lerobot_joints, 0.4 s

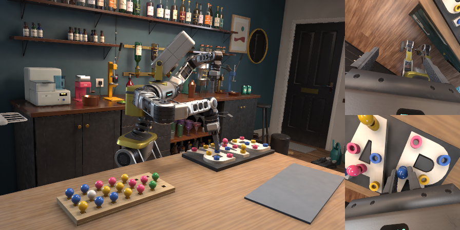R joints 85 53 -84 120 -106 86 62, 433 -186 66, 27 2 -96, 9 -100 0, 25. L joints -16 126 48 115 -47 97 -132, 314 254 284, 0 0 -100, 0 -100 0, 110. Torso joints 373. Base. Camera 619 -1512 473, -30 93 -20, 95 31 6
{"right_j1.pos": 84.9, "right_j2.pos": 52.8, "right_j3.pos": -84.0, "right_j4.pos": 120.0, "right_j5.pos": -105.8, "right_j6.pos": 86.0, "right_j7.pos": 61.9, "right_grip.pos": 22, "left_j1.pos": -15.7, "left_j2.pos": 125.7, "left_j3.pos": 48.3, "left_j4.pos": 114.8, "left_j5.pos": -46.7, "left_j6.pos": 97.5, "left_j7.pos": -132.0, "left_grip.pos": 100, "t1.pos": 372.9, "forward.pos": 0.0, "left.pos": 0.0, "turn_left.pos": 0.0}

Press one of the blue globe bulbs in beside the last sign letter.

{"right_j1.pos": 84.9, "right_j2.pos": 52.8, "right_j3.pos": -83.9, "right_j4.pos": 120.0, "right_j5.pos": -105.8, "right_j6.pos": 86.0, "right_j7.pos": 61.9, "right_grip.pos": 36, "left_j1.pos": -15.7, "left_j2.pos": 125.7, "left_j3.pos": 48.3, "left_j4.pos": 114.9, "left_j5.pos": -46.8, "left_j6.pos": 97.4, "left_j7.pos": -132.0, "left_grip.pos": 100, "t1.pos": 373.1, "forward.pos": 0.0, "left.pos": 0.0, "turn_left.pos": 0.0}
